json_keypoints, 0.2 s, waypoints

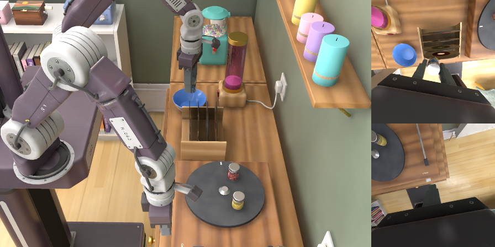R 364 -302 228, 5 0 -100, 0 -100 0, 0. L 424 263 245, 0 -2 -100, -32 -95 1, 38. Camera 414 -832 1089, 0 73 -68, 100 1 1
{"right": {"points": [358.1, -302.3, 347.9, 364.0, -291.9, 228.1, 364.0, -311.9, 228.0]}, "left": {"points": [423.4, 264.6, 365.4, 414.4, 235.0, 245.8, 433.3, 290.2, 245.0]}}

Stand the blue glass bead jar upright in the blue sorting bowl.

{"right": {"points": [358.1, -303.3, 347.7, 363.9, -292.3, 228.0, 363.9, -312.3, 227.8]}, "left": {"points": [421.4, 319.3, 357.6, 414.4, 296.1, 237.6, 430.2, 342.4, 237.7]}}
